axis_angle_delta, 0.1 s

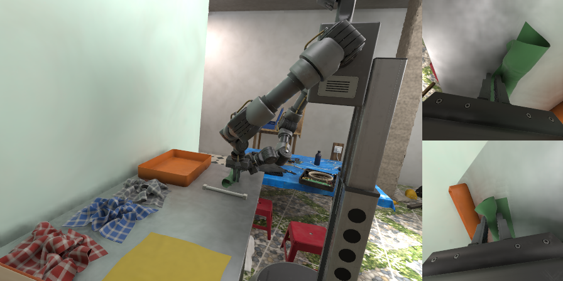R 442 -110 25, 83 3 -56, -56 -2 -83, 20. L 404 -3 15, 1 -22 -98, 100 4 0, 8. Base. Camera 143 1082 452, 35 -91 -21, -92 -38 8

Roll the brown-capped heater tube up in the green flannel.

right position: 0.1 0.0 0.1; rotation: 0.84 -0.23 -0.50 0.3; gripper: 1.7
left position: -0.6 0.0 -0.2; rotation: 0.07 0.61 -0.79 0.3; gripper: 0.7
base: 0.0 0.0 0.0
